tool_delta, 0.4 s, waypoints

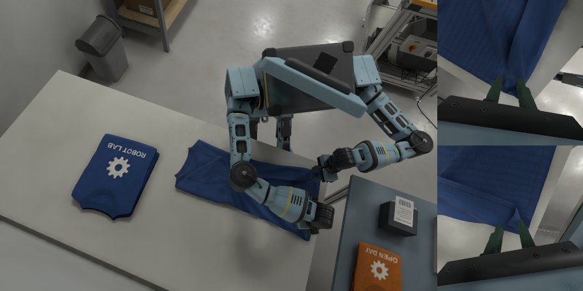R 395 1107 147, -1 100 -4, 100 1 6, 31. L 482 1107 373, -18 98 0, -5 -1 100, 31. Base. Camera 1159, 3 91 42, 100 -4 0

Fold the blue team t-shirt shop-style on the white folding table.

R501500529500500494500 L495500529
